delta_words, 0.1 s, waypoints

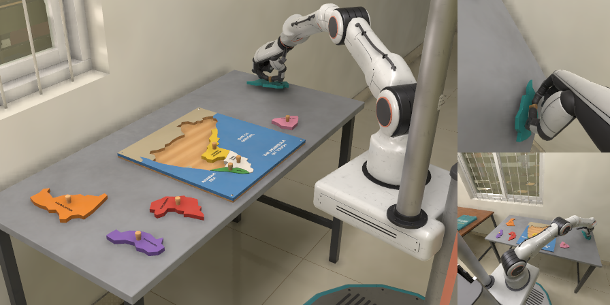R 159 837 2067, 19 93 33, -87 0 49, 0, tips 25 50 154, 26 80 156, 9 62 98, -14 58 88, -30 57 79. Base. Camera 870, 0 49 87, 100 1 0

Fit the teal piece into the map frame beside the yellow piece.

R left 4 up 20 near 5 tipaway 0 open 1t501506498i501495497m500500498r499500497l501500499 B500500500
